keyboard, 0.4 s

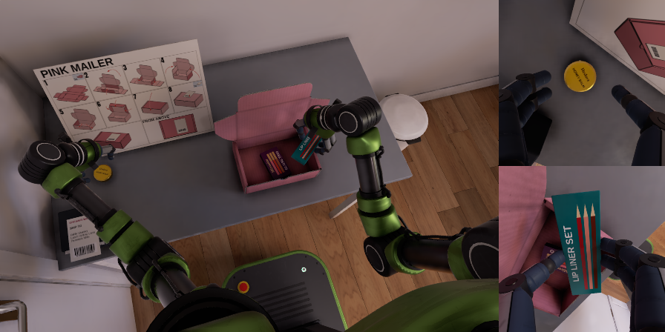R 220 882 409, 1 100 0, 81 -1 -58, 39, tips 0 -28 145, 12 29 146, -12 29 146. L -393 944 343, -10 99 10, 71 0 70, 74, tips 0 46 145, 12 -45 146, -12 -45 146. Base. Camera 1770, 5 94 35, 100 -5 0

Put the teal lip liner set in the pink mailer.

R> a62 f49 s15 x15 L> a1 f1
